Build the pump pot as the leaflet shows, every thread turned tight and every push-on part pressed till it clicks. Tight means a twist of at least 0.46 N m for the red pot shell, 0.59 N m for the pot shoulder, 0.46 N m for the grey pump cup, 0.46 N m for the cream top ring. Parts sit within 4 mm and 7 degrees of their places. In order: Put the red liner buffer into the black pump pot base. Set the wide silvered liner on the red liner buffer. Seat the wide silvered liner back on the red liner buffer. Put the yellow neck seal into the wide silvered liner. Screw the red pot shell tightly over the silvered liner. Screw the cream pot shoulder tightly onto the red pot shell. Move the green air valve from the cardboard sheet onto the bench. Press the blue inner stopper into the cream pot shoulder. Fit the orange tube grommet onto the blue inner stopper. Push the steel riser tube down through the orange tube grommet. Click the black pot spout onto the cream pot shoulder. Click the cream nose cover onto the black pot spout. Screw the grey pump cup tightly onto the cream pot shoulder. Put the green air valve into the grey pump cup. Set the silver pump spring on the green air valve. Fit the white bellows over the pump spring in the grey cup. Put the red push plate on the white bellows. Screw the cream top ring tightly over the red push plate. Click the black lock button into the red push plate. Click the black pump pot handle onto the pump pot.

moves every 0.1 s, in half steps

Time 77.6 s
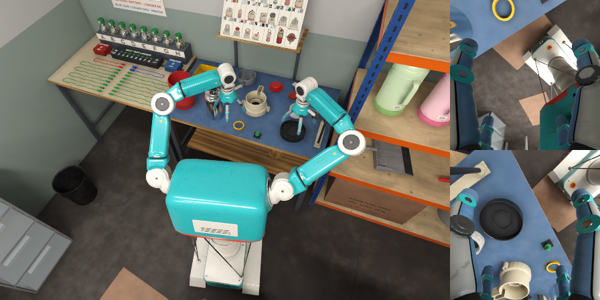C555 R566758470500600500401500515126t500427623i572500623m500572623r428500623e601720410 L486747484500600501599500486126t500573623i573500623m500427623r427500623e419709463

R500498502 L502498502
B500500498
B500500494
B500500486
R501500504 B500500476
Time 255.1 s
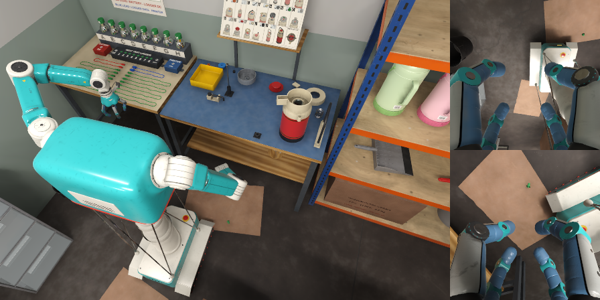C555 R471871439500600500400500504037t500475623i525500623m500525623r476500623e487765390 L342757500500600500589500545064t500539623i539500623m500461623r461500623e274681485

R500512498e500516498 L498510498e496524501
R500518500e499524496 L498518498e496534501
R498522500e497530495 L498524500e496538501
R498530500e497536495 L500530500e498544502
R500536500e499542496 L500536498e498552502
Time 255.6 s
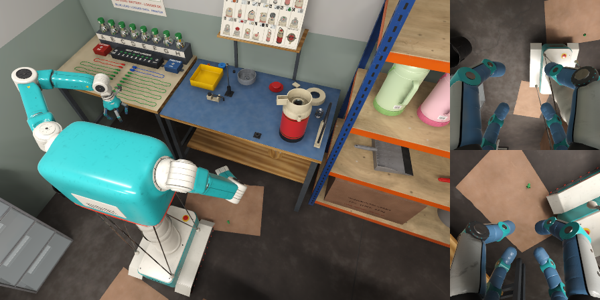C555 R471878439500600500400500504037t500475623i525500623m500525623r476500623e487772389 L342764500500600500589500545064t500539623i539500623m500461623r461500623e273690486

R500542498e497546495 L500542498e497556504
R500546498e492548499 L500546498e497558504
R498550498e489548502 L498548498e497558504
R498546500e494546501 L498546500e499554504
R500540498e498544498 L500540500e499550504
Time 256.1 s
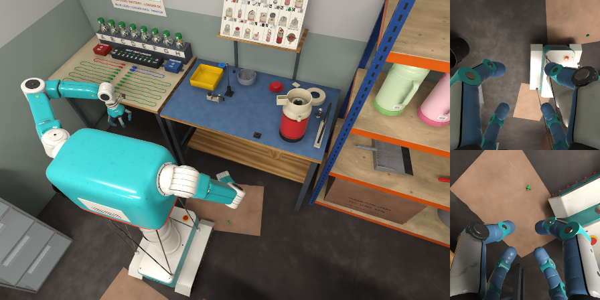C555 R471891439500600500400500504037t500475623i525500623m500525623r476500623e485785389 L342777500500600500589500545064t500539623i539500623m500461623r461500623e272705486

R500536498e501542496 L500536498e499548504
R500536498e500542498 L500538498e500546502
R500534500e502542498 L500536500e500544502
R500538500e500544498 L500536500e497548504
R500540498e498544500 L498540498e497550504
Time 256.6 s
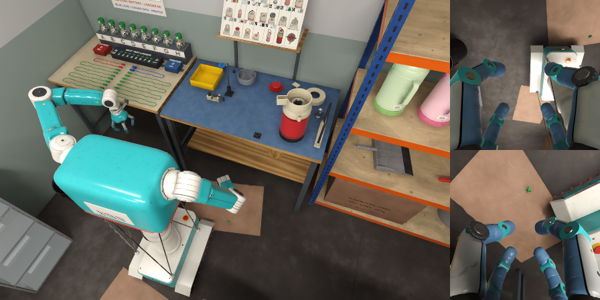C555 R471902438500600499400500504037t500475623i525500623m500525623r476500623e486796388 L342788500500600500589500545064t500539623i539500623m500461623r461500623e272718487

R498538498e498542500 L498540498e499546504
R500536500e500540500 L500536498e499544504
R500536500e500542500 L500534498e499544504
R500536500e502542498 L500536500e499546504
R500536498e502542498 L500536500e499546504
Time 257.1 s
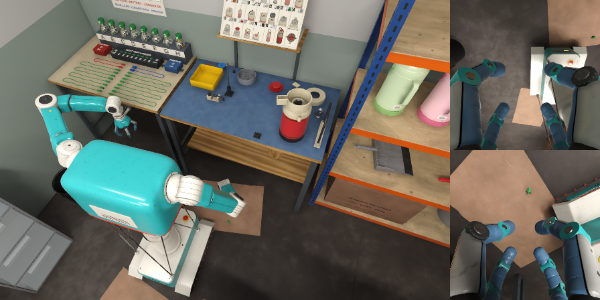C555 R471913438500600500400500504037t500475623i525500623m500525623r476500623e486807388 L342799500500600500589500545064t500539623i539500623m500461623r461500623e271730488

R500536498e502542498 L498538498e499546504
R498536500e500542498 L498536498e499546504
R498536500e500542500 L500536498e499546506
R500536500e500542500 L500538500498500500500e501546506
R500538500e500542500 L500538500e499546506
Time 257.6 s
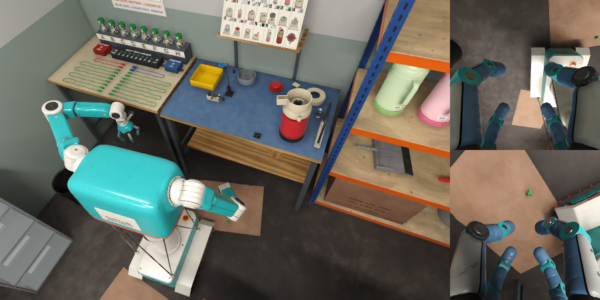C555 R471924438500600500400500504037t500475623i525500623m500525623r476500623e486819387 L342810500500600499589500545064t500539623i539500623m500461623r461500623e271743489

R498538498e500542500 L500536500e499546506
R500532500e502540498 L498532498e499542506
R500532500e504540499 L498534498e499542506
R500538498e500544500 L500538498e501546506
R500540498e500544500 L500540500e501548506
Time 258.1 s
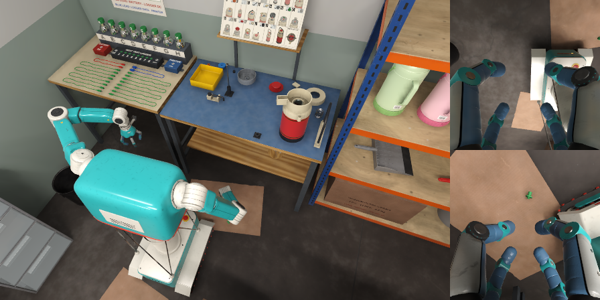C555 R471934438500600499400500504037t500475623i525500623m500525623r476500623e487830387 L342821500500600499589500545064t500539623i539500623m500461623r461500623e270755490

R498538498e500542498 L500536500e499546506
R500534500500500500500e502542498 L500534498e499544506
R500536500e502544500 L498538498e501546506
R500538500e500544500 L498540500e501550508
R500536500e502542498 L500536500e501546508
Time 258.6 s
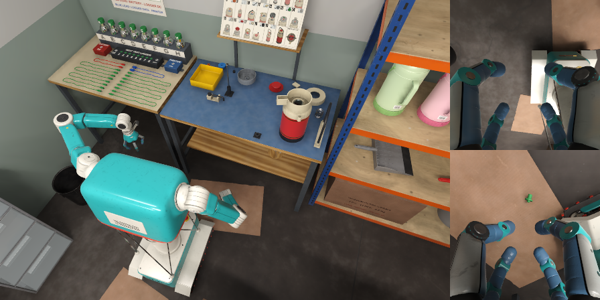C555 R471945438500600499400500504037t500475623i525500623m500525623r476500623e487841387 L342832500500600499589500545064t500539623i539500623m500461623r461500623e270768492

R500536498e502542498 L500534500e501546508
R500536500e502542498 L500534498e501546508
R500538500e500544498 L498538498e501548508
R500538500e500546498 L500538500e501550508
R500540500e500546498 L500540500e501552508
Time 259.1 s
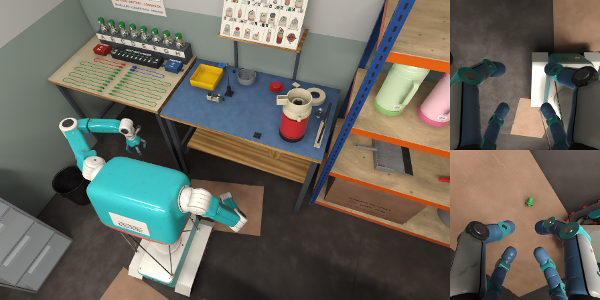C555 R471956438500600499400500504037t500475623i525500623m500525623r476500623e488853386 L342842500500600499589500545064t500539623i539500623m500461623r461500623e269781494

R500538500e500546498 L498538498e501550508
R500538500e500546498 L498538498e501550508
R500538500e498546498 L500538500e501552508
R500534502e499544496 L500534500e501550508
R500528502e503542494 L500528498502502500500e501546508
